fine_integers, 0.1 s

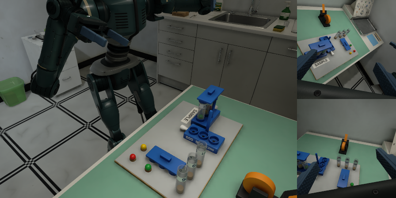R 416 -297 410, 90 29 -34, 39 -87 30, 110. L 374 163 458, 54 -67 -52, -57 -74 36, 110. Base. Camera 901 -607 597, -61 56 -56, 68 74 -1
41634,-29706,41002,24306,8010,18041,11000,37409,16334,45771,22486,-5222,10275,11000,0,0,0

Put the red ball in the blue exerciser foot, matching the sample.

41369,-29629,41171,24264,8015,18068,11000,37124,16436,45850,22468,-5233,10294,11000,2789,-344,520
